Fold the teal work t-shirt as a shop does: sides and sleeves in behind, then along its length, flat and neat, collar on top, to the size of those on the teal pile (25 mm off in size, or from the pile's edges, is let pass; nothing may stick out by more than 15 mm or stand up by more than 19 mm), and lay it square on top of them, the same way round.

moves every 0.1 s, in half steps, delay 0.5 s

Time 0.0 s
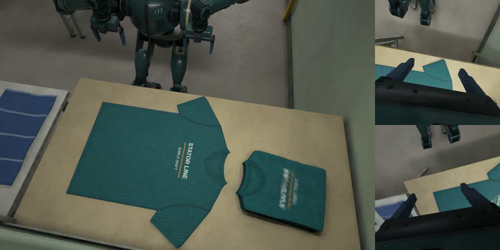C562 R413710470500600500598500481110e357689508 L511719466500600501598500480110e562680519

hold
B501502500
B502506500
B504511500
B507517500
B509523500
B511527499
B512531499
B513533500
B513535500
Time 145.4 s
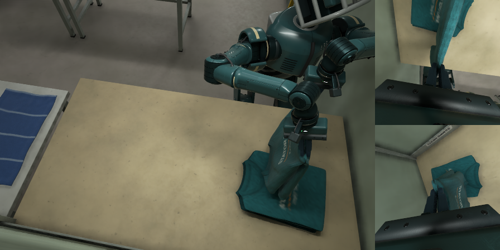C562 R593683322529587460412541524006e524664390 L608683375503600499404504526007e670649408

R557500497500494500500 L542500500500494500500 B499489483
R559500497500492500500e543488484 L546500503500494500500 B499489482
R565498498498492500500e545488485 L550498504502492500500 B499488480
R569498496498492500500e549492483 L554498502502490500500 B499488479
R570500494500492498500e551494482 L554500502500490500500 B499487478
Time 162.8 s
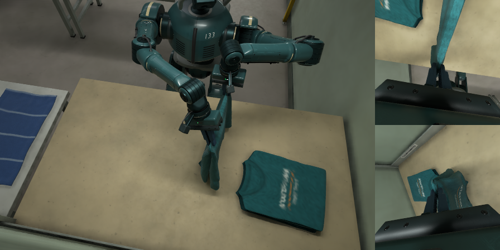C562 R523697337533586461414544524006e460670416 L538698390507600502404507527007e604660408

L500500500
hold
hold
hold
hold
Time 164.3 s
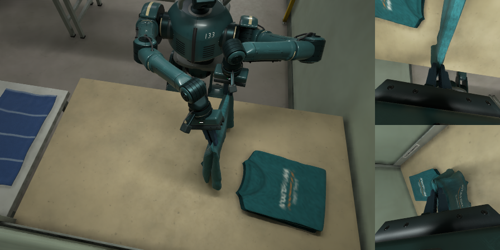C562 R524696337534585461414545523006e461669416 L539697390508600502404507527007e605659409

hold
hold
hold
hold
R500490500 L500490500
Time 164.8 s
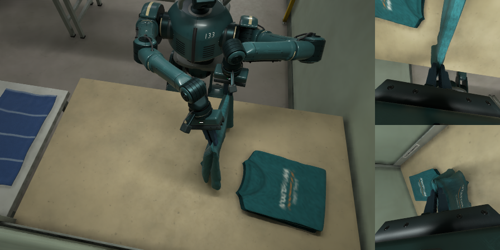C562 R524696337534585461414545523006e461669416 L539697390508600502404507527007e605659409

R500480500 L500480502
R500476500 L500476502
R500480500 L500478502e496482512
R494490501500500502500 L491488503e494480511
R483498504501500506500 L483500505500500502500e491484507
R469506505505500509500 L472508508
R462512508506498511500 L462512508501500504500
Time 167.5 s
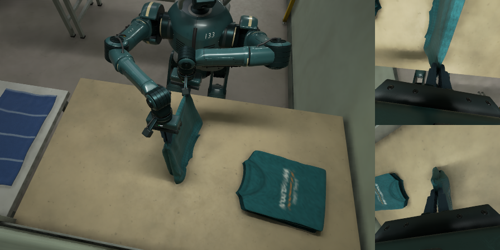C562 R482715347508598479405513527006e433672418 L497716400498600503404498526007e573656400

R462540508503500507500 L462542510
R462542508503500509500 L462542510499500506500
R464542511503500509500 L462542508501500506500
R464542511503500507500 L464542509501500506500
R464544509503500507500 L464542509501500506500
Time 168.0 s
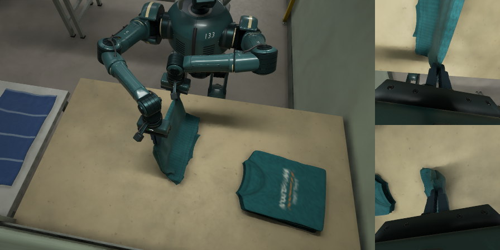C562 R471726350502599483404506526005e426675420 L486726403495600504404494527007e563661397

R462544508503500507500 L464544509501500506500
R464544509505500507500 L464544509501500506500
R464542509503500507500 L464544511499500506500
R464544511503500507500 L464544511499500506500
R464544511503500509500 L464544509501500506500
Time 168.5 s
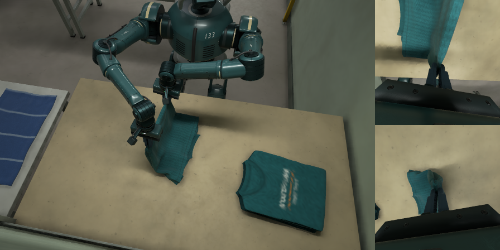C562 R461737352496599486404500526005e420678422 L475738406490599504404490526007e553667395

R464542511503500509500 L464542509501500506500
R464544511503500509500 L464542511501500508500
R462542510503500509500 L464542511501500508500
R462542510503500509500 L462542510499500508500
R464542511501500508500 L462542510499500508500
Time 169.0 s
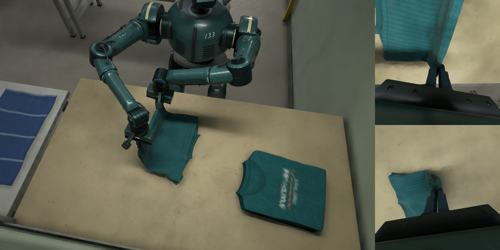C562 R451749355490599489404493526005e415683423 L466750408486599504405485526007e544674395

R462542510501500508500 L462542510500500510500
R462542510501500508500 L462540510500500510500
R462542510501500508500 L464540511501500508500
R466538509501500506500 L466536509501500508500
R470532510501500506500 L471532508499498508500e478518511
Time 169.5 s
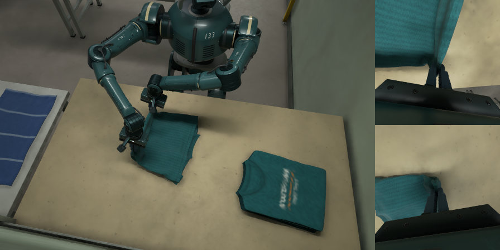C562 R441761357483598492405485526005e412688424 L456762411480598505406479526007e536682396

R479524507501500506500 L479524507499498506500e482510509
R485516504 L485516506
L494508501
R496502501 L498502502500500502500
hold
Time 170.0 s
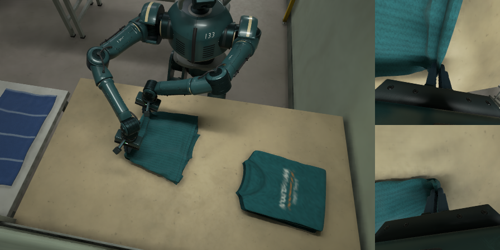C562 R431772360476597493406479526005e409693426 L446773414472596505408472526007e528691398

R500500500 L500500500
hold
hold
hold
hold
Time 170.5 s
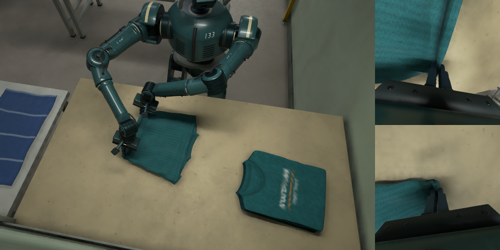C562 R427776361474596493406476526005e408694426 L442777415470595505408470525007e525693400

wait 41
R496500501500500500537 L496500501500500500535
R491500503 L491500503e500512500
R490500502 L490500502e498520500
R491500503 L492500501e502518498
R491498503 L491498503
R491498503 L491500503
R491500503 L491500503
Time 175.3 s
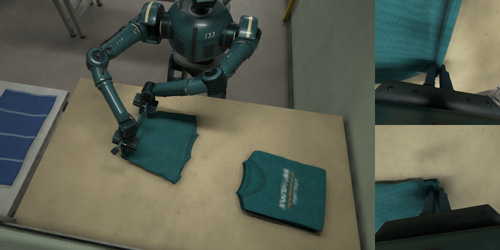C562 R427776361474596493406476526015e408694426 L442777415470595504408470525015e525693400

R492498501 L492498501
R496488499 L496488499500500498500
R502476500498500498500 L502476498499500496500
R510460500499500494500 L509460495497500491500
R516450498497500491500 L513450492498500490500
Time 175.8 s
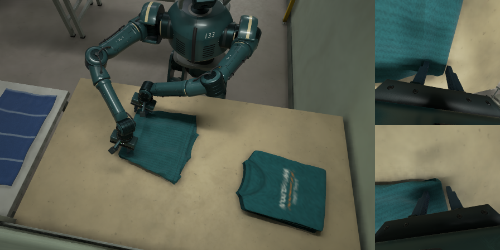C562 R424776362474596493406476526042e406694428 L439777416470595505408469525042e524696400

R523458495498500490500 L520458489496500487500
R529474494498500490500 L528474486496500483500
R539488494498500488500e504492499 L535488483496500483500
R550496493496500485500 L543494480495500483500
R558498491496500483500 L554498478495500483500
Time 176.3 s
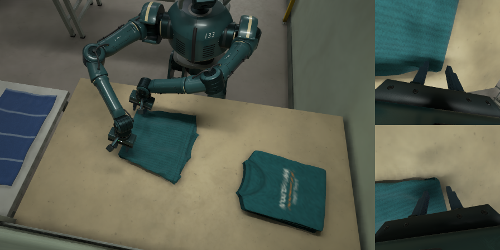C562 R425769362477597492406479526042e405692429 L440770415474596503407474525042e524693401

R566498490496500483500 L562500475496500483500
R573500489496500485500 L569500472496500483500
R579500488496500485500 L573500473495500483500
R581498488496500483500 L575498473495500483500
R581498488496500483500 L577498473497500481500
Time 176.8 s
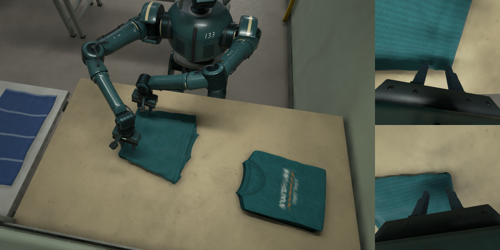C562 R435764361488599489404491526042e405689430 L449765411488599499404489526042e525687400

R579500486496500483500 L579498474497500481500
R579500486496500485500 L577500475495500483500
R575500487496500485500e531506481 L572500479495500483500
R571500487496500485500 L569500482496500485500
R563506487 L565506486498500490500
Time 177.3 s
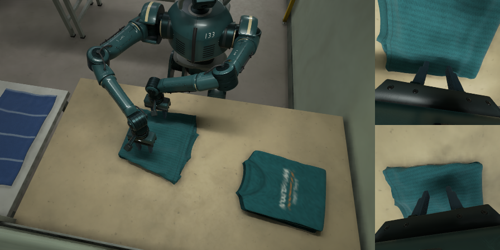C562 R456764358503599486404507526042e410691425 L468765403504600495404505527042e534682396

R561514487 L559514487
R559524487 L556526488
R554534488 L556534490
R548536491 L550536491e534506491
R542534492 L542532492e527506494
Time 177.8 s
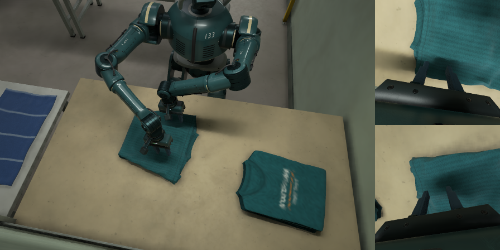C562 R476764354516597483406520526042e418694420 L488765397518598491406520526042e544677394

R531526495 L531524493e521506495
R521520495 L523518495e515506496
R510514498 L510516498e507506497
R504514501 L502516500e498510498
R500514500 L498514500e494506499
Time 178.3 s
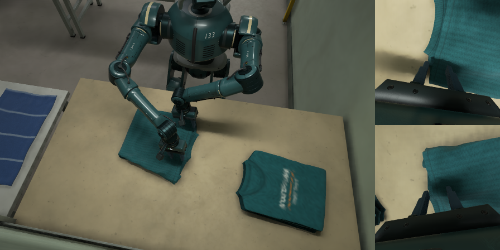C562 R491771351516597483406520526042e431699414 L503773394519598491406521526042e554678391

R500516500 L500514500
R500516500 L500516500
R500514500 L500514500
R500508500 L500508500
R500504500
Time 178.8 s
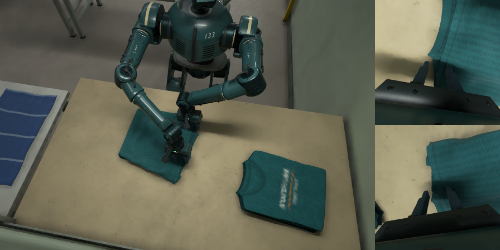C562 R495777350516597483406520526042e436702413 L507778394519598491406521526042e557680390

hold
hold
hold
R504502499 L506504499
R510502498 L510504498
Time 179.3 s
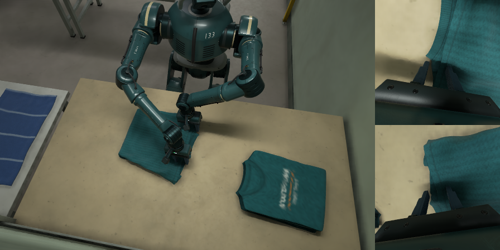C562 R495780350516597483406521526042e437704413 L507780394519598491406521526042e556682390

R517502495 L517504495
R523502493 L525504494
R528502492498500498500 L529502492
R531502493 L534502491
R532500491 L536504489
R532502491498500500500 L536504489
R532502491 L534502491e537508498
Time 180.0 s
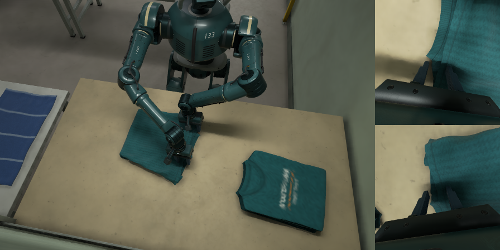C562 R498780349516597483406520526042e439705412 L509780393519598491406521526042e558682389

R532502491 L534502491e543518496
R532502489 L534504491
R532502491498502500500 L534504491
R532502491 L534502491e538512502
R532502491 L536504491e548524501
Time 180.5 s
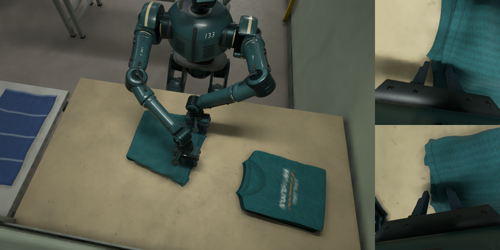C562 R506780347517597482406521525042e447706411 L518780391519598491406521526042e566681389

R534502491498500498500 L536504491
R532502491 L534502491
R530502490498500500500 L534502491500500498500
R532504491 L534504491e533510507
R530504490 L531504493e535514507
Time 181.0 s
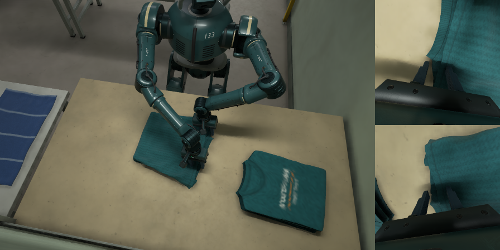C562 R514780345517597481406521526042e456708411 L526780388519598491406521526042e576683389

R526502492 L527504494e531514507
R519502493498500498500 L521504495e521508505
R513504496 L517502496e514506504
R507504497
L504504499
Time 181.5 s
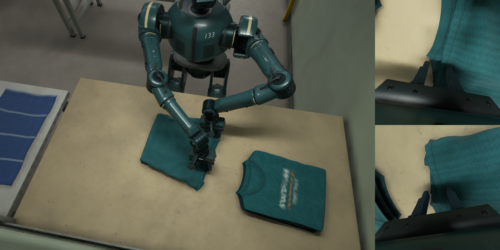C562 R523780343517597480406522526042e468710412 L535780386519598491406520526042e586686391

hold
hold
hold
R500502500 B500501500
R498502500 L498504500 B500502500
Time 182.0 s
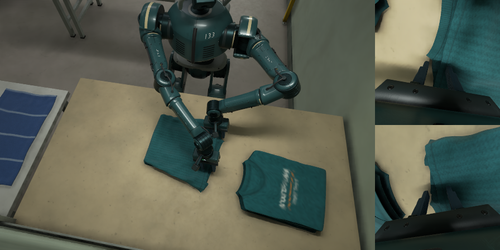C562 R526780342517596479406522526042e475712414 L538780385519598491406520526042e592687392

R494504501 L496504501 B500503500
R490504502 L493502503 B501505500
R488502502 L490502502 B501506500
R486504502 L487504504 B501507500
R483502504 L485504504 B501509500
R479502505 L483504505 B501510500
R479504505e462502496 L481504505 B501511500
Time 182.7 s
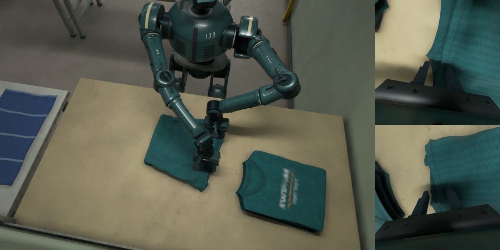C562 R527779342517596479406522526042e474711413 L538780385519598491406521526042e592688392

R477502507 L479502507 B501512500
R473504506 L476504509 B501513500
R472502508 L474504508 B502513500
R472502510 L474504508 B502514501
R471504508 L472504508 B502515501
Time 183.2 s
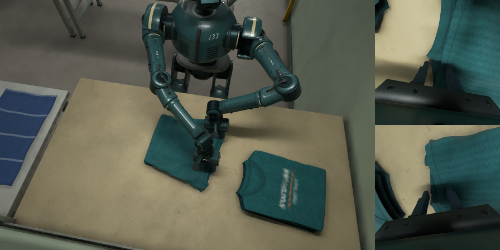C562 R527780342517596479406523526042e471710410 L538780385519598491406521526042e592688389

R469502507 L472502510 B501515500
R468502509 L470504510 B501516500
R468502509 L468504509 B502516500
R468502509 L470504512 B502517500
R466502509 L470504510 B502517500
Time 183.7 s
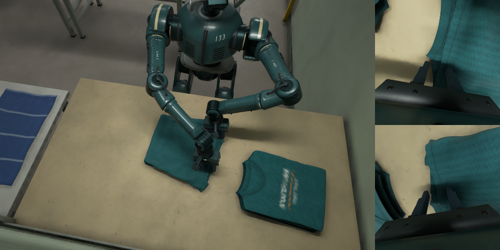C562 R527780342517596479406523526042e468709407 L538780385519598491406521526042e593689385

R466502511 L470504510e464500499 B502517500
R468502511 L470504510 B502516500
R468502509 L470502510 B502516500
R468502509 L470504510 B502516500
R468502509 L470504510500500500500 B501515500
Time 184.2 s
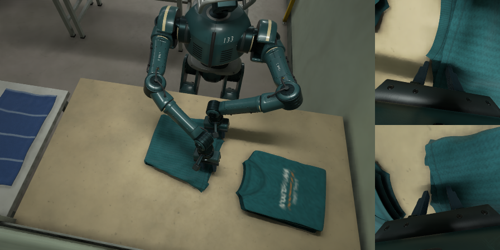C562 R527780342517596479406523526042e466707405 L539780385519598491406521526042e593690381

R471502508 L472504508 B501515500
R472502508 L474504508 B501514500
R474502508 L476504509 B502513501
R474502508 L476502509 B502512501
R475502506 L479504507 B501512500
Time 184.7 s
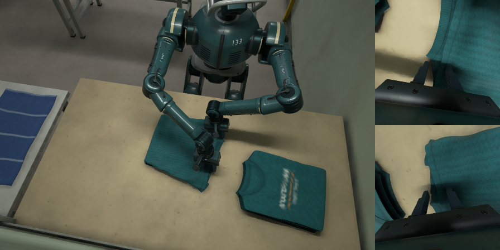C562 R527780342517596479406522526042e465706403 L539780385519598491406521526042e593691378

R479502507 L481504505 B501511500
R481502505 L483502505 B501510500
R483502504 L485504504 B501508500
R485502504 L489504504 B501507500
R487502504 L491504505 B501506500
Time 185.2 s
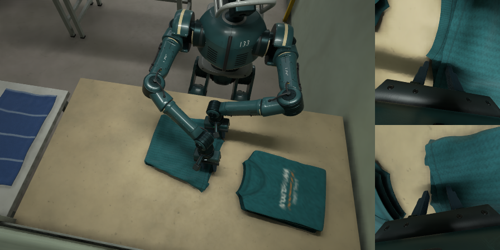C562 R527780342517596479406523526042e465705403 L539780385519598491406520526042e594692376

R491502503 L493504503 B500505500
R494502501 L496502501
B500501500
hold
L500504500
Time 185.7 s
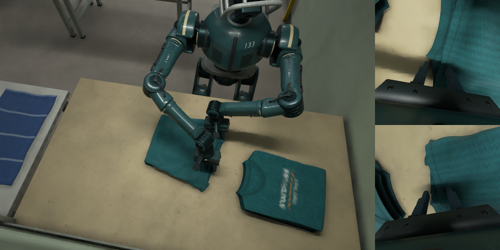C562 R527780342518596479406523526042e466705403 L539780385519598491406520526042e594693375

hold
hold
R500492498500500500493 L500492500500500500493
R500482498 L500482500
R499474496 L500474502
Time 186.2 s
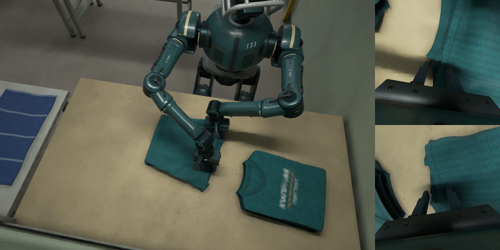C562 R527780342518596479406523526042e466705403 L539780385519598491406520526042e595694375

R497470491 L501470504
R496474485501500508500 L501474508501500506500
R493484481502500514500 L500482512504500515500
R492490474501500518500 L500488516505500519500
R487492468501500520500 L499488520507500519500
R482494459503500523500 L502490525507500519500
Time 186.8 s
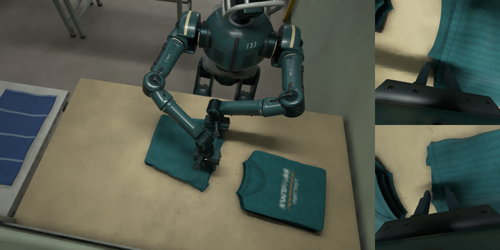C562 R527776341517596480406522526035e465703404 L539777385519598491406520526035e595692375

R481496453503502523500 L504494527505500519500
R483498453501502518500 L504496527505500517500
R485498455500500516500 L504498525504500515500
R487498464500500512500 L503500521504500513500
R490500472500500510500 L504500517503500509500
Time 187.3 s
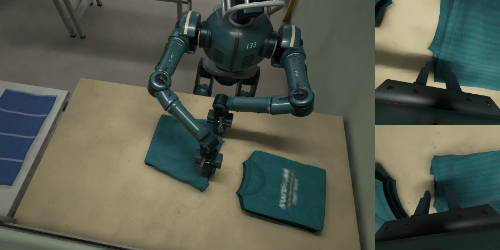C562 R525772335505598480404510526035e473700400 L539772389506600495404507526035e603690375

R494500485
hold
hold
hold
R500502498500502500500 L499502504
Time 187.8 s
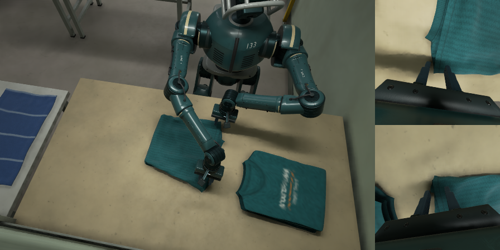C562 R520771323489598482404494526035e490702397 L540771396491600499404491526035e612691374

R500504498500504500500 L499504508500498498500
R502508498500506500500 L500506510501494496500
R503510496500506500500 L502508512501492496500
R503512494500508498500 L502512516499492494500
R503514494498510498500 L500514516499492494500
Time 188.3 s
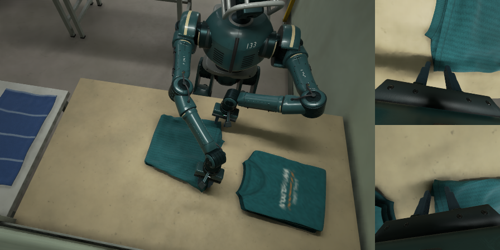C562 R520771321486597482404491526035e493703397 L540771397489599499404490526035e613691374

R503516496498510500500 L500514512499490494500
R501516496500512500500 L502514510499490492500
R500516498500510500500 L501516508501492494500
R500516500500508500500 L501516504501494496500e484504502
R500518500 L500518502501496496500
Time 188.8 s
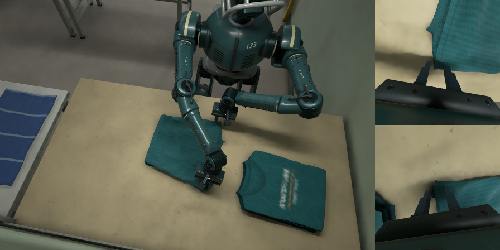C562 R520773320486598483406492532035e497705397 L540773400493600499403493521035e610692374

R500518500 L500518500
R500518500 L500518500
R500516498 L500514500
R500512498 L500512500
R500510500 L500508500
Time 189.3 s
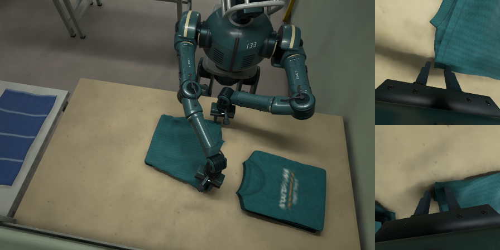C562 R520777320485598484409492541035e502709397 L541777402499600498401499514035e605694374

L500504500
L500502498
hold
hold
hold
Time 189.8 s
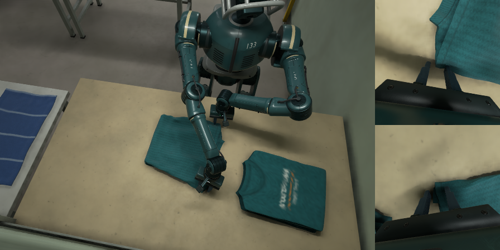C562 R520781320485598484409492541035e506712398 L541781402500600499401500513035e603696374

R500506500500500500500 L500504500499500504500
R500506500502500502500 L500506500501500508500
Re545516511 L500508500502500510500
R500504502502500502500e554516514 L500508500502500510500
R499506504502500502500e539510512 L500506500501500506500
Re515504506
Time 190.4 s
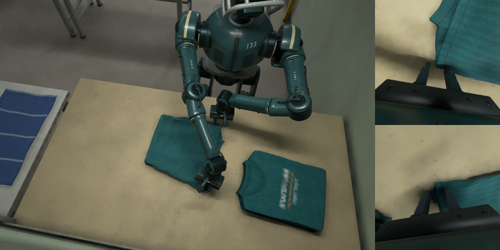C562 R520781320484597484409492541035e506712398 L541782402499600498401500513035e603697374

hold
hold
R498504502502500500485 L496502501500500500485
R494504501e471498493 L494502501502500502500
R494504501502500502500e461496492 L492502501502500502500
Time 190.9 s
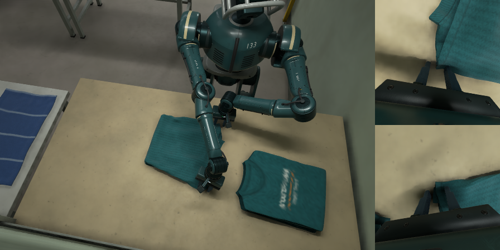C562 R520781320482597485409490541035e516715401 L541783402492600499401492513035e608699374

R493504503500500502497e457498489 L492502499500500502500
Re469498493 L496502499500500502500
R498504502500502498500 L498502500
hold
hold
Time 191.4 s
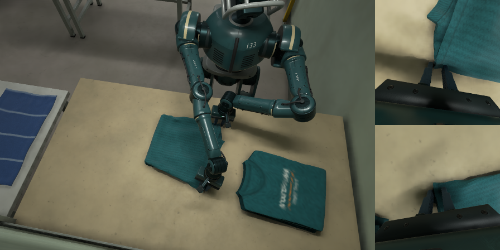C562 R519781320481597486409488541020e514714400 L540783403490600500401490513020e608699374

R498504500
hold
hold
R496504501500500500491 L496502501500500500490
R491504503500500500491 L492500501500500500490
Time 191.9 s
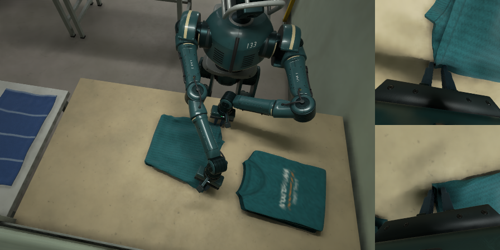C562 R519781320480597486410488541018e508713399 L539783403489599500401489513020e608699374

R489502504500500500491 L490500500500500500492
R491502505500500500495 L490502500500500500495
R493504505500500500495
L498500500
hold
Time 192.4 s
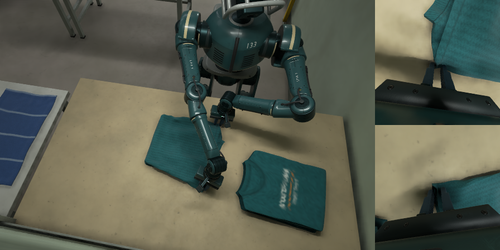C562 R518781321480597486410488541014e507713399 L538783403489599499401489513012e607699374

hold
R500504500502500498490
hold
R502504502500500500500
hold
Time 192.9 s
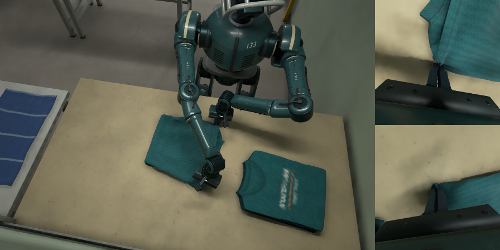C562 R517781321480597485410488541004e501713398 L537783403489599499401489513004e606699374

hold
R500500500 L498498500
R498496500 L498494500
R498488502500498500500 L496486499502502502500
R498482502 L496482499501504504500
